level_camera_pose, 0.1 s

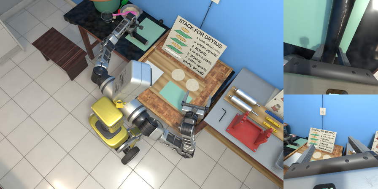R 347 1042 441, 40 7 92, 88 -31 -36, 110. L -17 1431 1167, 9 99 11, -63 15 -76, 44. Base. Camera 1471, 3 92 39, 100 -4 0
R587760360540507592588469464110 L496858542509599511437515424044 B500500500

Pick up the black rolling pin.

R587761360 L496861542509599512437515424034
